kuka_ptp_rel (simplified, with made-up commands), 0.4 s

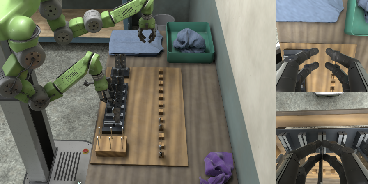R joints -32 -46 69 93 38 -132 -14, 377 -64 108, 27 -4 -96, 1 100 -4, 0, tips 18 -7 146, 18 6 146, -18 7 147, -18 -7 147. L joints 14 13 81 19 118 146 -73, 566 333 217, 0 7 -100, 100 0 0, 15, tips 19 15 147, 18 -15 147, -18 -15 147, -18 15 146. Torso joints 755. Base. Camera 611 -1375 1369, -4 73 -68, 100 5 -2

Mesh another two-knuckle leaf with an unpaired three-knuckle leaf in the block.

R: PTP_REL {A1 0.35, A2 1.63, A3 -0.87, A4 -0.28, A5 0.53, A6 -0.71, A7 0.07}
L: PTP_REL {A1 0.01, A2 0.20, A3 0.88, A4 -1.23, A5 0.26, A6 -0.32, A7 0.26}
SET_torso({t1 -2.5})
